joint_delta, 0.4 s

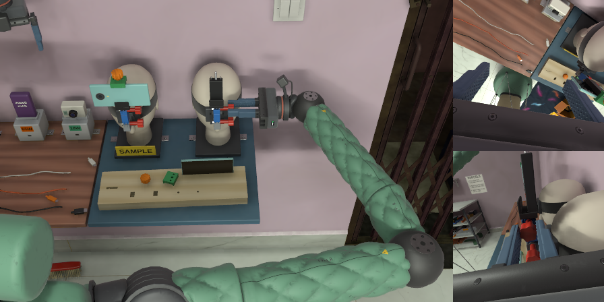R joints -39 83 39 103 -6 67 85, 624 -553 239, 26 97 1, 96 -26 9, 23. L joints 122 20 -96 84 -61 98 -116, 771 -43 436, 0 0 -100, 0 -100 0, 110. Torso joints 525. Camera -385 -261 1184, 66 -18 -73, -27 -96 -1

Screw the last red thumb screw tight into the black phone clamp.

R519500483498495499366491 L499499500498500500499500
